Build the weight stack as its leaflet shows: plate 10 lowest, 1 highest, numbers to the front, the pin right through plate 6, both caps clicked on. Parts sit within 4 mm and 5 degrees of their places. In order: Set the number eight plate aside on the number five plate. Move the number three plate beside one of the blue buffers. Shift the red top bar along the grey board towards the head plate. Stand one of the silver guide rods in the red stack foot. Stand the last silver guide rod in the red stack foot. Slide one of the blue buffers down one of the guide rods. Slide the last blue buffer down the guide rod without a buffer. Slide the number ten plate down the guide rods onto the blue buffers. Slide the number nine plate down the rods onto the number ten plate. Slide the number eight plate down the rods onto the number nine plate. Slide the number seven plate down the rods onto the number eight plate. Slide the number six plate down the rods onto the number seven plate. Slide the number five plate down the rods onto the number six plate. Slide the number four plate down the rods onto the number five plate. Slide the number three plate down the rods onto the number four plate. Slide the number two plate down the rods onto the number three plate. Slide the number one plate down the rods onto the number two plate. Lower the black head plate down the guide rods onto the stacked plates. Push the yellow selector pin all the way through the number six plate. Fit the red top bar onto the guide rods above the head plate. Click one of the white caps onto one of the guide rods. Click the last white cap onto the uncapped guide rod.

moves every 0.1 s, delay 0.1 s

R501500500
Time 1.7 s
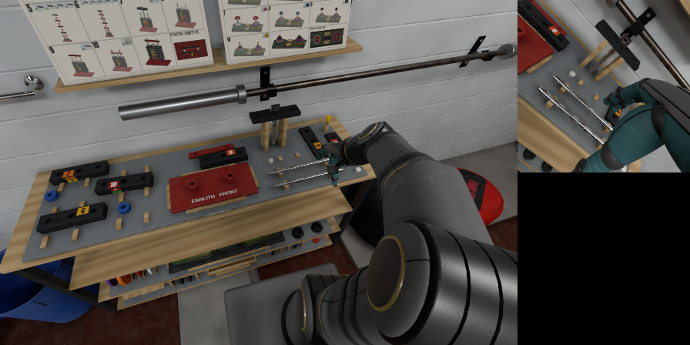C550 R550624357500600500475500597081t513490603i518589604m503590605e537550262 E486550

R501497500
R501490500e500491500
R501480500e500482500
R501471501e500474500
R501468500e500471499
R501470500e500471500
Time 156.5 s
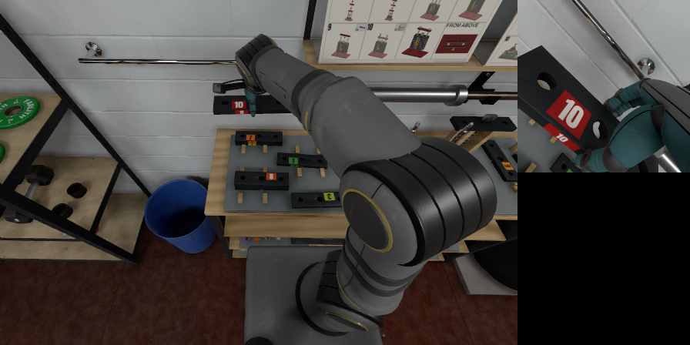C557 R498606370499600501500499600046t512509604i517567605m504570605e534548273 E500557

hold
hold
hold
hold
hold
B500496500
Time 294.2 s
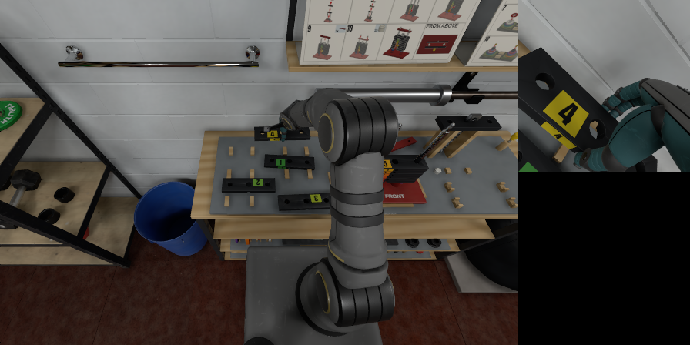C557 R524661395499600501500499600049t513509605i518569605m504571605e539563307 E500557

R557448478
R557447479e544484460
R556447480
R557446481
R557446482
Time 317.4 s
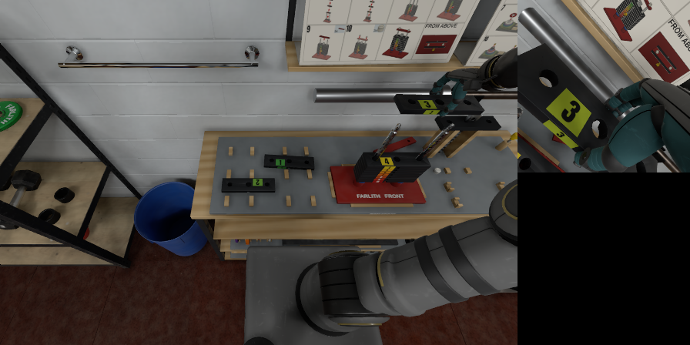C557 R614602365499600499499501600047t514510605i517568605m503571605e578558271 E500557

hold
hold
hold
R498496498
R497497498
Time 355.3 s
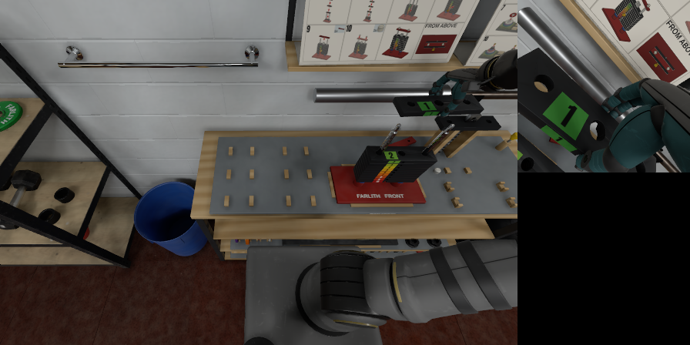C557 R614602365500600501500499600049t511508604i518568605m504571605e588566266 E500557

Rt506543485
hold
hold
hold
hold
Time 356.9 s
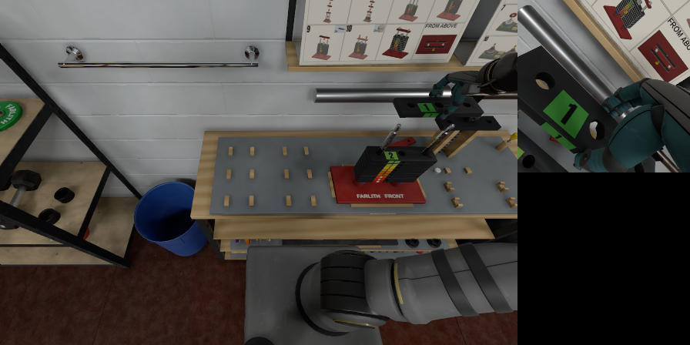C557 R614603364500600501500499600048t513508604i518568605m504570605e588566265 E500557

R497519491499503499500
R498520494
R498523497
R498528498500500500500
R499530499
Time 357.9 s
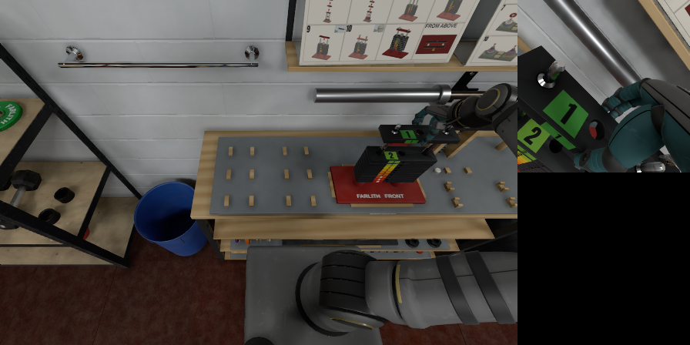C557 R613624361501600499504501600048t513508604i518568605m504570605e589567261 E500557

hold
hold
hold
R499503500
R499511500
R499519500500499500500
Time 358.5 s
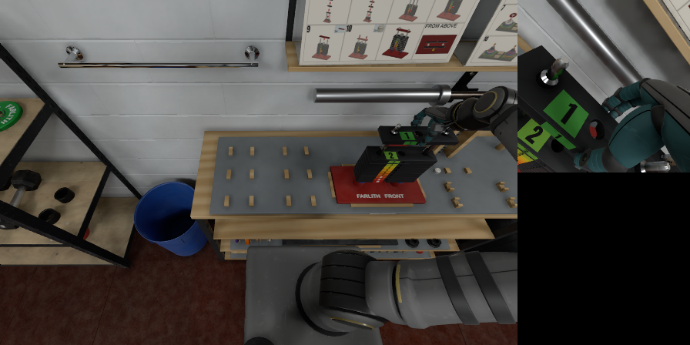C557 R614626361501600499504500600048t513508604i518568605m504570605e590568261 E500557

R499520500
R499517500
R499513500
R499510501
R499508501500499500500
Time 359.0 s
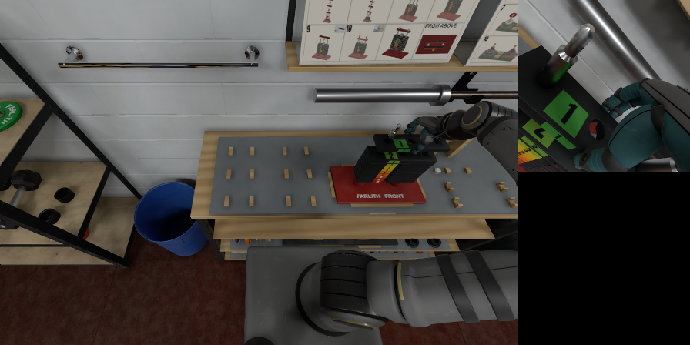C557 R614634361501600499503501600048t513508604i518568605m504570605e592570262 E500557

R499508502
R499509501
R499511501
R499512500
R499508500
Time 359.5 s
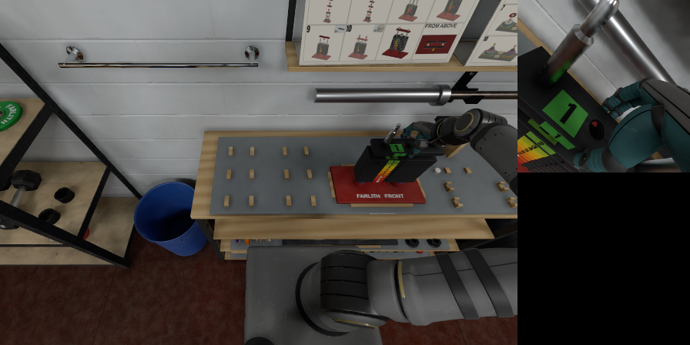C557 R614640362501600499502501600048t514508604i518568605m504570605e593571264 E500557

R498503500
hold
hold
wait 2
R499500500
R499503500
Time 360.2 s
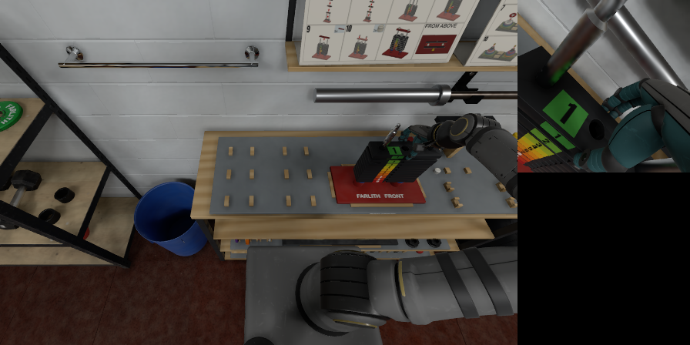C557 R614642362501600499502501600048t514508604i518568605m504570605e594572264 E500557

R499503500
hold
R498497500
hold
Rt502543485
hold
R498499500t501533492i499480496m500488498
Rt500512499i500493499m500496499
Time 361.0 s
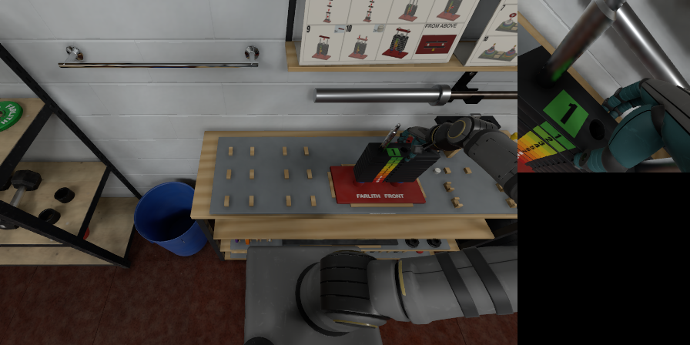C557 R614644362501600500502500600049t513508604i518568605m504570605e594573265 E500557

Rt500499500i500501500m500501500
hold
Rt501499500i500502500m500502500
Rt501499500i500502500m500503500
Rt501496499i500506500m500506500
Rt500491499i500511500m500511500
Rt499493500i500509500m500509500
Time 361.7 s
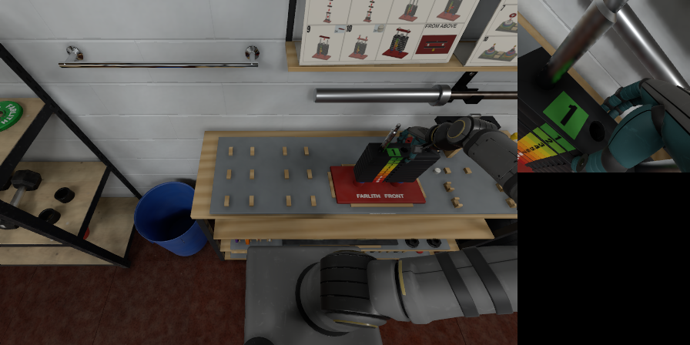C557 R614644363501600500502500600057t514503604i518572605m504574605e594573265 E500557

Rt499497501i500504500m500504500
Rm500499500
Rt500502500
Rm500498500
Rt500501500
hold
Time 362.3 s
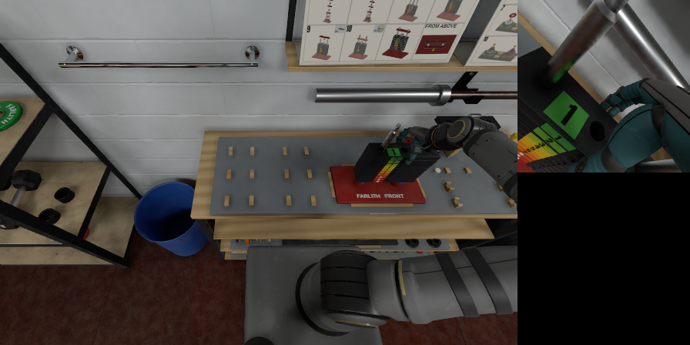C557 R614644362501600499502501600069t513499604i518580606m504580605e594573265 E500557

hold
hold
hold
R500499500
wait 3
R500492500
R499484498e499499494
R499480493e497496489
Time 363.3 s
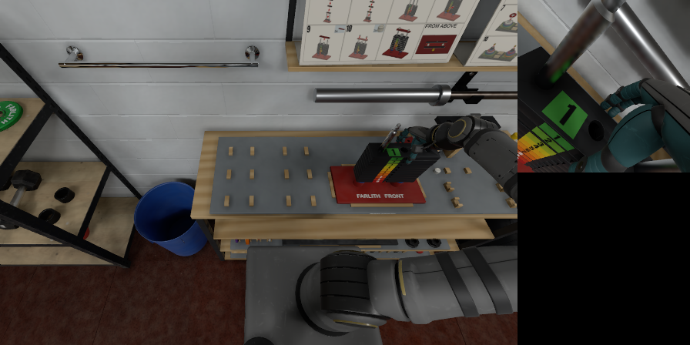C557 R614643362501600499502501600069t513499605i518580606m504580605e594573265 E500557

R499480486
R500483477
R500486468
R500489458
R499492452
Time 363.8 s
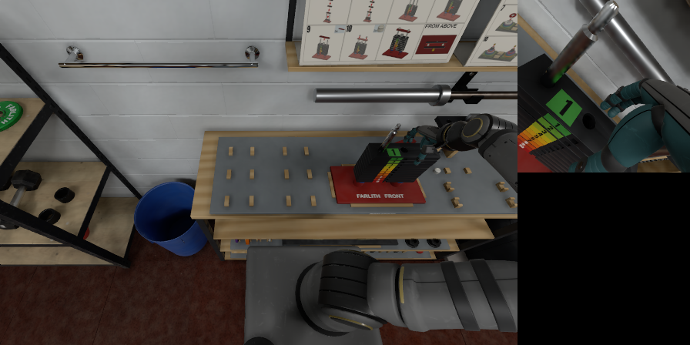C557 R614637355502600500502500600069t513499605i518580606m504580605e592571258 E500557

R499495450500500500500
R499498453
R499500460
R499500468
R499500479
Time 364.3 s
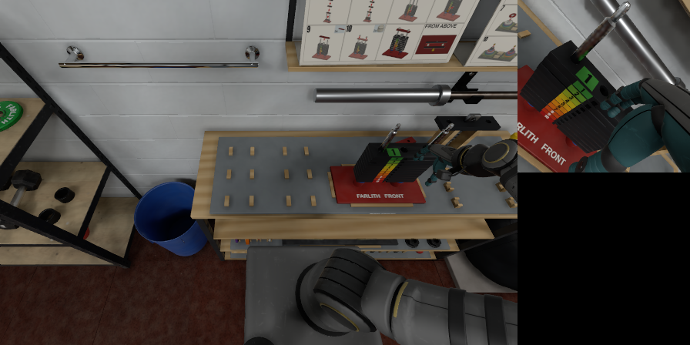C557 R614635338502600500502500600069t513499605i518580606m504580605e586569243 E500557

hold
hold
hold
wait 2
B500496500
B500490500
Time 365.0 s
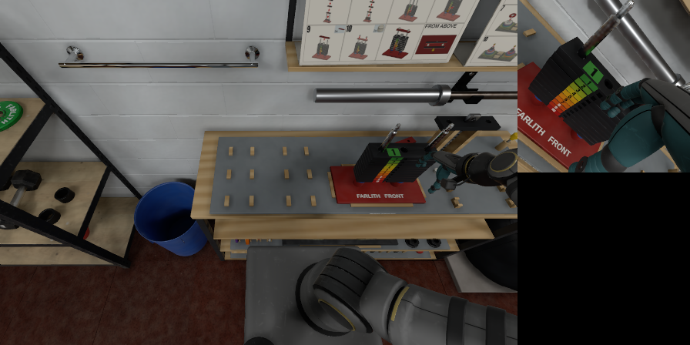C557 R614636334502600500502500600069t513499605i518580606m504580605e584570238 E500557

B500482500
B500474501
B500466501
B500458501
B499452501
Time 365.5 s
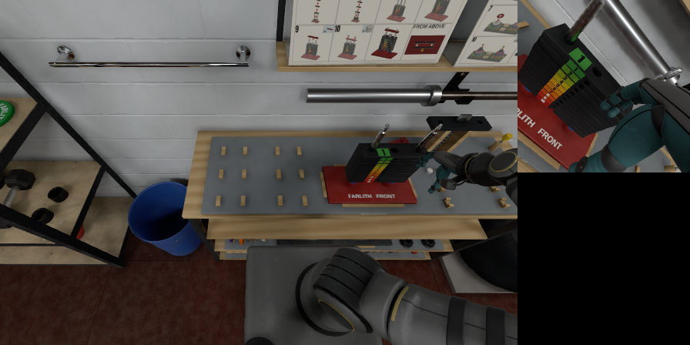C557 R615635334502600500502500600069t513499605i518580606m504580605e585569238 E500557

B499446501
B500441501
B500435501
B500431501
B500428501
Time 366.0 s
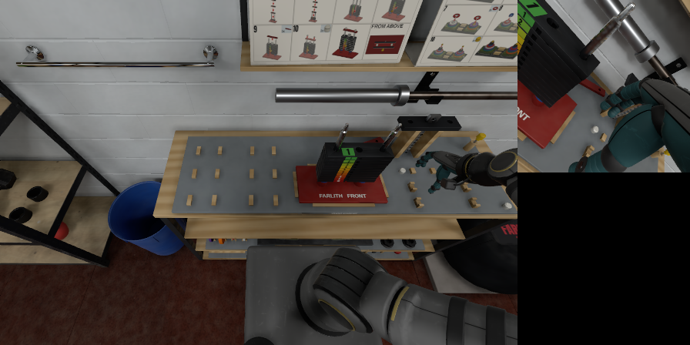C557 R615635334502600500502500600069t513499605i518580606m504580605e585569238 E500557

B500426502
B499424502
B499422500
B499422500
B500423502
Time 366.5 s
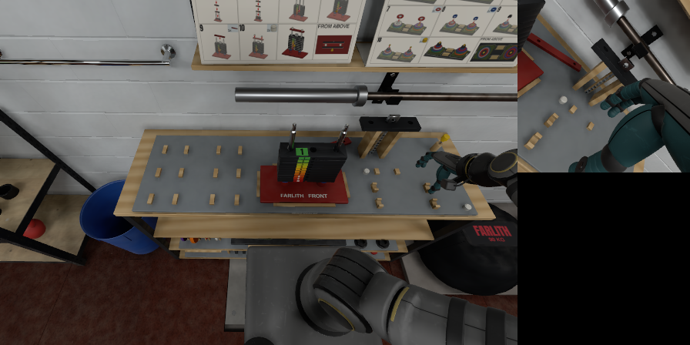C557 R615635334502600500502500600069t513499605i518580606m504580605e586569239 E500557

B500425502
B499428502
B500432501
B500436502
B500441501
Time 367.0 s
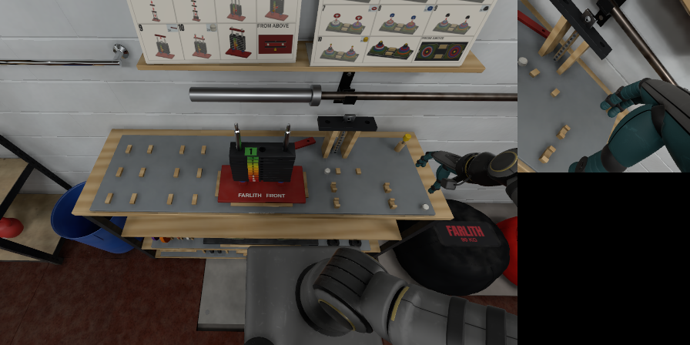C557 R614635334502600500502500600069t513499605i518580606m504580605e585570238 E500557

B499446501
B499452501
B500458501
B500465501
B500473501
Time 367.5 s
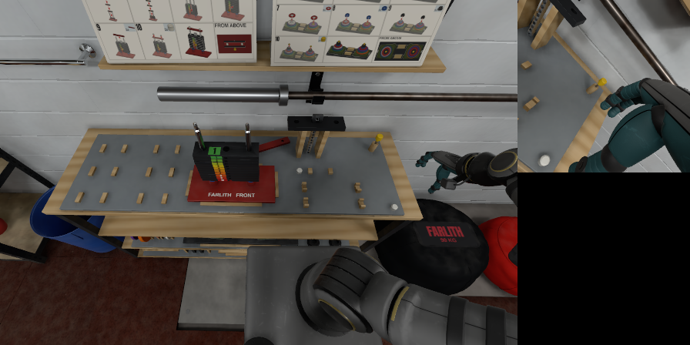C557 R614635334502600500502500600069t513499605i518580606m504580605e585569238 E500557

B500481501
B500488500
hold
hold
hold
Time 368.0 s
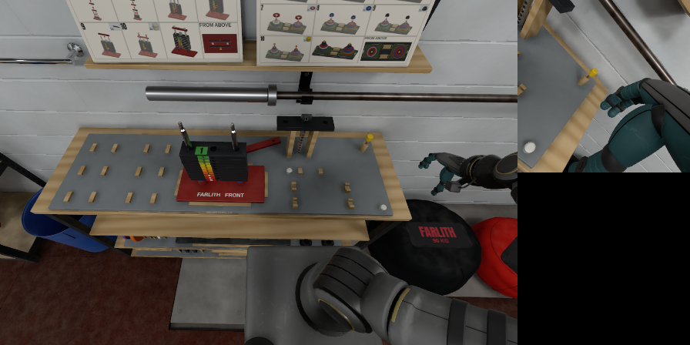C557 R616635332501600500502500600069t513499605i518580606m504580605e585570237 E500557

hold
hold
hold
hold
hold
R500500501
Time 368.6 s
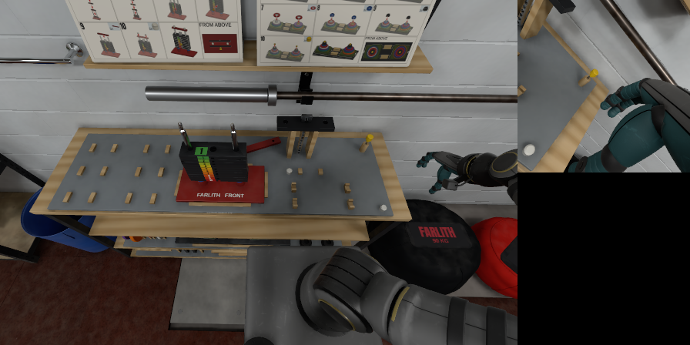C557 R615635333502600500502500600069t513499605i518580606m504580605e586570237 E500557

R497501506499500500500e503499506
R492503514497501500500e507500513
R485506524496501499500e511500521
R477508536496502498500e514501530
R468508547497502497500e516501539
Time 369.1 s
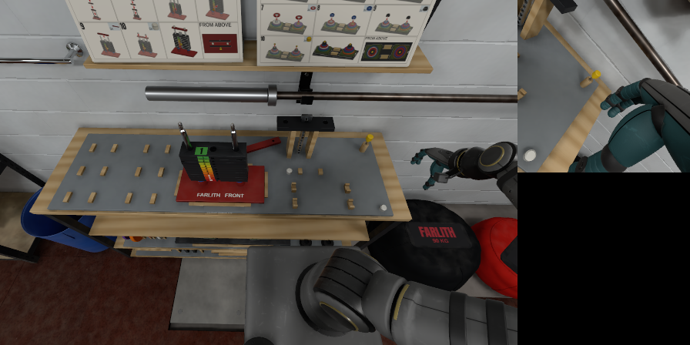C557 R612637338502600496503504600069t513499605i518580606m504580605e588570240 E500557

R458507557499503496500e517502547
R448505564502503495500e515502554
R438503569506502495500e511502560
R428499571510501496500e505502563
R419495570514500498500e499502563
